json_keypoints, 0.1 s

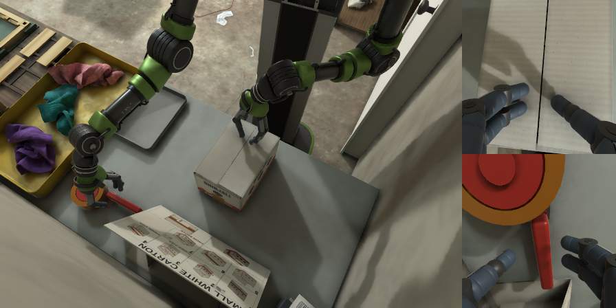R 669 -377 72, 3 20 -98, -99 15 0, 50, tips 0 -34 146, 12 33 147, -12 33 147. L 359 -20 170, 44 4 -90, -19 -97 -13, 25, tips 0 22 145, 12 -19 147, -12 -20 146. Base. Camera 838 112 1062, -40 -16 -90, -36 93 -1
{"right": {"points": [665.3, -401.8, 189.9, 703.6, -382.7, 72.4, 634.5, -371.9, 72.5], "thumb": [0.0, -34.5, 145.8], "index": [11.5, 32.6, 146.8], "middle": [-11.5, 32.7, 146.9]}, "left": {"points": [306.5, -24.6, 277.3, 355.3, -41.8, 166.7, 363.7, 1.7, 172.7], "thumb": [0.0, 21.9, 145.4], "index": [11.5, -19.4, 146.6], "middle": [-11.5, -20.5, 146.5]}, "base": [0.0, 0.0, 0.000]}

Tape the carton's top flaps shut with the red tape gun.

{"right": {"points": [661.4, -400.1, 171.0, 699.1, -380.1, 53.5, 629.8, -370.9, 53.6], "index": [11.5, 32.7, 146.7], "middle": [-11.5, 32.8, 146.9]}, "left": {"points": [308.3, -25.6, 269.3, 355.7, -47.1, 157.6, 366.1, 7.0, 165.5], "thumb": [0.0, 34.4, 148.0], "index": [11.5, -18.9, 146.5], "middle": [-11.5, -18.3, 146.1]}, "base": [-0.1, 0.0, 0.000]}
